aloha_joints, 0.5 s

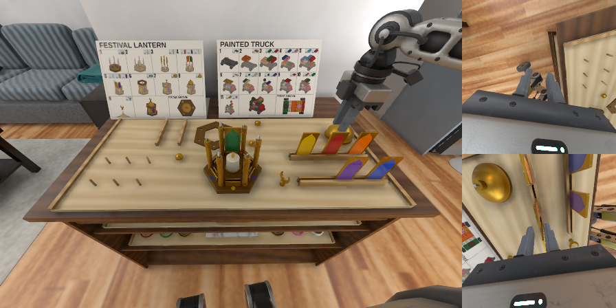R joints 110 66 -106 93 -81 92 -55, 450 -373 153, 0 1 -100, -99 15 0, 20. L joints 111 96 -90 119 -81 110 -101, 292 425 194, 0 0 -100, 81 -58 0, 30. Torso joints 353. Base. Head -9 46. Camera 119 -13 427, 69 -11 -72, -16 -99 0
[1.942, 1.681, -1.563, 2.083, -1.413, 1.915, -1.762, 0.27, 1.920, 1.144, -1.850, 1.623, -1.417, 1.600, -0.962, 0.19, 0.353, 0.000, 0.000, 0.000, -0.158, 0.800]

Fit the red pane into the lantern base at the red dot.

[1.942, 1.680, -1.563, 2.083, -1.414, 1.915, -1.762, 0.27, 1.915, 1.170, -1.849, 1.601, -1.431, 1.606, -1.008, 0.19, 0.353, 0.000, 0.000, 0.000, -0.158, 0.800]
